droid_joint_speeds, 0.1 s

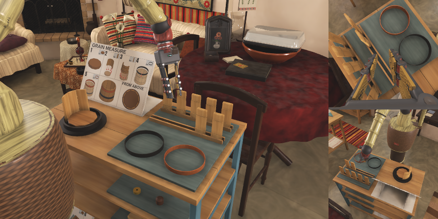R joints 8 44 24 69 -27 57 -49, 664 -197 198, -21 -36 -91, -86 52 0, 32. Torso joints 406. Base. Camera -274 -741 766, 72 46 -51, 53 -85 -1

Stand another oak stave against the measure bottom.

[0.21, -0.03, 0.02, 0.04, -0.28, -0.34, -0.64, 0.76, 0.000, 0.000, 0.000, 0.00]
